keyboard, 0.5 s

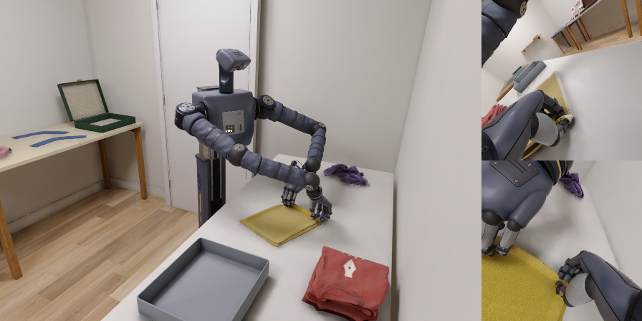R 341 726 1182, -10 99 -8, 78 12 61, 3, tips 17 43 120, 21 61 124, 4 62 124, -12 62 121, -28 64 110. L 239 725 1313, -14 98 -12, 78 18 60, 2, tips 16 -44 119, 20 -61 124, 4 -61 124, -13 -61 122, -28 -62 109. Base. Camera 742, 1 36 93, 100 -2 0

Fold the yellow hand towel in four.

R> a1 s1 k2 j3 x3 thumb 1 4 0 index 0 -4 -1 middle 1 -5 0 ring 0 -5 0 little 0 -4 0 L> a1 f1 s1 k2 j3 x2 thumb 0 -3 -1 index -1 2 -1 middle 1 3 0 ring 0 2 0 little 0 3 0
